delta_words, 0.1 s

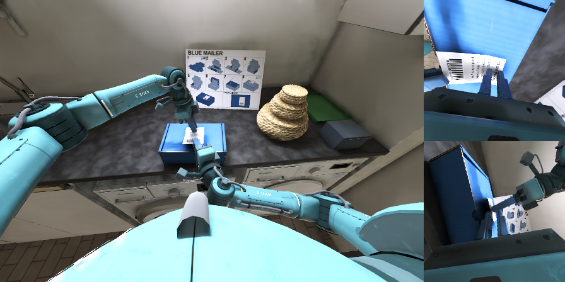R -58 379 342, -38 11 92, 2 -99 13, 12. L -73 389 439, 21 98 2, 0 -2 100, 12. Base. Head -5 47. Camera 480, 0 73 68, 100 0 0

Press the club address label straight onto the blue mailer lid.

R up 3 close 1 L down 4 tipaway 0 open 1 B500500500
